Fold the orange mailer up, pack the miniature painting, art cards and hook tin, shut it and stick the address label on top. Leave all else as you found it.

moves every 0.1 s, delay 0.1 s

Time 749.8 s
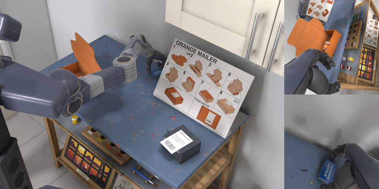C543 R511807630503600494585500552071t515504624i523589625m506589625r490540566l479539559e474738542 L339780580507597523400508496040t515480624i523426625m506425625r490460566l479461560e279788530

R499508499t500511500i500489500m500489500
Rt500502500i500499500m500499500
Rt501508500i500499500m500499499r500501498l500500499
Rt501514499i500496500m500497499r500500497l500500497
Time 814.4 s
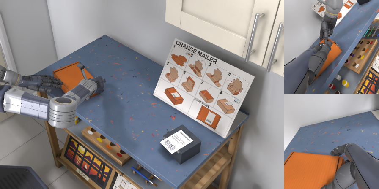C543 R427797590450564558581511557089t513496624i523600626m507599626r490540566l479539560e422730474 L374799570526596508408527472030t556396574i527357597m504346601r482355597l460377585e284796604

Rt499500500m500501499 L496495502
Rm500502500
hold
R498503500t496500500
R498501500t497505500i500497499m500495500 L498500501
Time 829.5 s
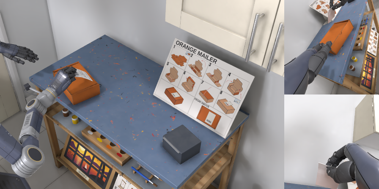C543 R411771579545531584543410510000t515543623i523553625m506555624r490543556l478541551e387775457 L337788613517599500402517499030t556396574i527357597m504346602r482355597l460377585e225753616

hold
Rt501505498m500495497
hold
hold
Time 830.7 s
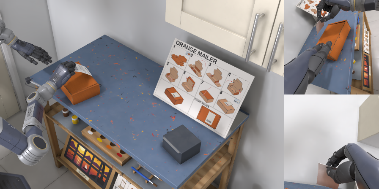C543 R408775594545531584543410510000t515542623i523553625m506554624r490543556l478541551e388779473 L352788615507600499401507512030t556396574i527357597m504346602r482355597l460377585e249747632

R499512499e498502502 L526505514499511499500
R498512498e498503502 L522506516499511497500
R497512498e498503501 L518507517499511495500
R497511497500501501500e497503501 L515507517498511494500
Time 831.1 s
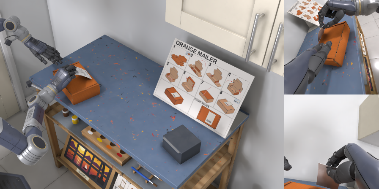C543 R408781595545531584543410509000t515542623i523553625m506554624r490543556l478541551e387780473 L366791621506600497405506531030t556396574i527357597m504346602r482355597l460377585e262748634

R496511497499501501500 L513508518498511495500
R495511496498500502500 L513508518498511495500
R495510496498500503500 L513508518498510495500
R495510496497500504500 L513507517499510495500
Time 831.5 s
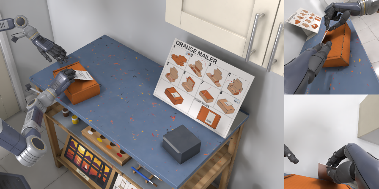C543 R406786594545533583545411510000t515542623i523553625m506554624r490543556l478541551e385781473 L373794629512599492412515546030t556396574i527357597m504346602r482355597l460377585e270754633

R495510496496500506500m500497499 L511506514499509495500
R496509496496500506500 L510505509499507496500
R497505497497500504500 L513504496
L518504482501501500500e516497499
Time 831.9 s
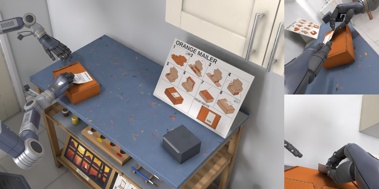C543 R404791593543541581552416515000t515542623i523553625m506555624r490543556l478541551e383783471 L379797635518597487421522557030t556396574i527357597m504346602r482355597l460377585e280757632

L525504472501500501500
L530505467502500502500
L528507468
L523508473e521500495
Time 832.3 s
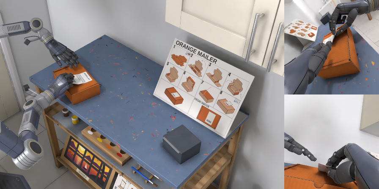C543 R404792593542542580553417516000t515542623i523553625m506555624r490543556l478541551e382783471 L390800625516598488421520558030t556396574i527357597m504346602r482355597l460377585e288756630

L513513483
L505517494
L500518499500500500500
L499517499
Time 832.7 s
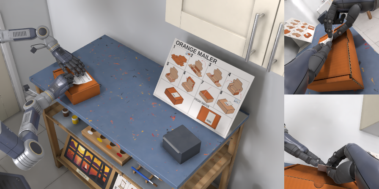C543 R404792592542542580553417516000t515542623i523553625m506555624r490543556l478541551e383784471 L396806617516598488421519558030t556396574i527356597m504346601r482355597l460377585e294758628

L499521499501500501500
L499523499m500504505
L498520498i499504505m499504506
Rt502508498i500497499 Li499507509m499507509r500504505l499499500
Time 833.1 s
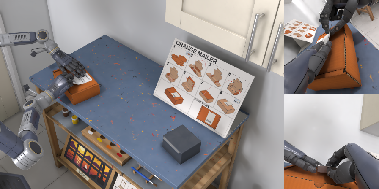C543 R404792593542542580553417516000t514541623i523552624m506554624r490543556l478541551e383783471 L397810618521597486422525557035t556396574i527351590m505341594r482351592l460377584e293762626

L499515498i499508510m499506508r500505506l500501502
Li499509512m499509511r500506507l500501502
Rt502506498i500498499 Li499510513m499508511r500507509l500502503
Rt501502499i500499499m500499499 Li499511513m499509511r500507509
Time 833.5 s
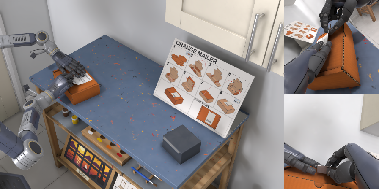C543 R404792593542542580553417516000t514541624i523553625m506554624r490543556l478541551e383783471 L397811617523596485422527557036t556396574i527351589m505340593r482350591l460376584e293764625

Rt500499500i500501500m500501500 Li499509511m499510512r500508510l500503503
Rt500498499i500503500m500503500 Li499510512m499513514r500508510l501504504
Rt500498500i500504501m500504501 Li499511512r500509511
Rt501498499i500505500m500505500 Li498512513m498513514r500510511l500501500
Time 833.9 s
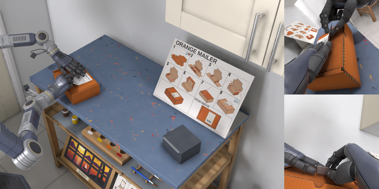C543 R404792592542542580553417516002t513538624i524553624m506555624r490543556l478541551e383783471 L397810617524596485423528557034t556396574i527353592m505342596r482352593l460377586e293764625

Rt502496500i500506501m500504501r500500503l500500503 Li498512513r500511512
Rt502495500i500505501m500504501r500499504l500499503 Li498513513m498513514r500511512
Rt503496500i500504501r500498507l501498506 Lm499513514r500511512l500499500
Rt503497500i500502500r500499504l500499503 L497517500i499513513m499514514r501512512
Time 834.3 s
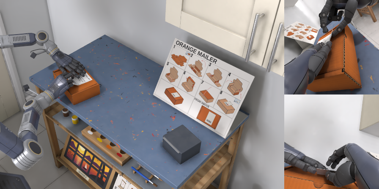C543 R404792592542542580553417516013t513532624i524560625m506560625r490542558l478541553e383783471 L397810617524596485423528557032t556396574i527355594m504344598r482353595l460378586e293764625

Rr500501504 Li499513513m499514515l500499500
Rt503500500r500500502l500500502 Lt499499500m499515515
R499500500t503500500r500500502 Li499513513m499515515r501511511
R495500497t503501500 Lm499516516r501511511
